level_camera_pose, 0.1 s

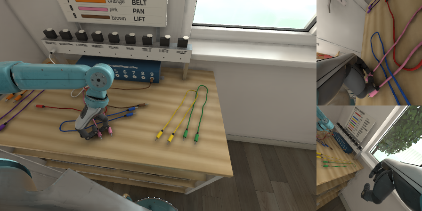R 402 195 106, -15 96 23, -26 -27 93, 10, tips 17 29 106, 18 65 107, 6 44 74. L -212 449 212, 22 96 -19, 84 -9 54, 1, tips 18 -34 106, 19 -57 108, 6 -43 72. Base. Camera 450, 0 79 61, 100 0 0
R600549276485596523474473593010t500500500i500500500m500500500 L447612303522596481584491554001t500500500i500500500m500500500 B500500500

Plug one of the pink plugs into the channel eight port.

R600549276485596524474473593011 L447608303522596481584491554000t501492496i501509496m500500497
